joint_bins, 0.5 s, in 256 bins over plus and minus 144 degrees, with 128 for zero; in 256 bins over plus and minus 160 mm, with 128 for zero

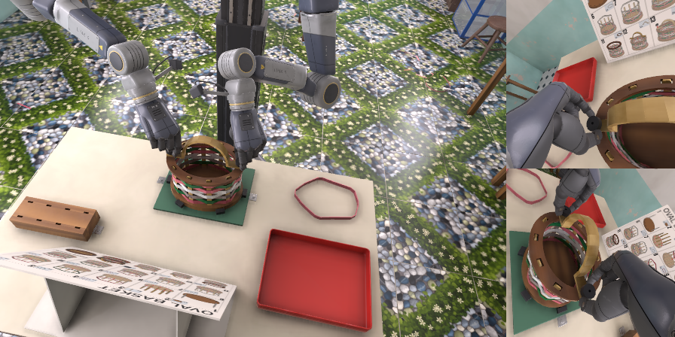R joints 54 72 -111 112 51 -44 23, 414 -88 152, -1 0 -100, 67 74 -1, 11, tips 15 29 124, 16 66 125, 6 45 63, -10 43 56, -22 41 51. L joints 30 21 -75 111 -16 -104 68, 418 96 153, 0 0 -100, -89 -45 0, 12, tips 15 -28 124, 15 -65 125, 6 -45 63, -10 -42 56, -22 -42 51. Torso joints 660. Base. Camera 977 170 813, -63 -5 -77, -16 98 7

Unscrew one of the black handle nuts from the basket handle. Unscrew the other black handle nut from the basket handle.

120 109 135 131 97 92 169 46 128 124 128 128 130 128 128 127 131 128 127 130 128 127 130 156 132 113 132 156 150 86 42 128 130 128 128 125 128 128 128 131 128 129 130 128 129 129 129 128 128 128
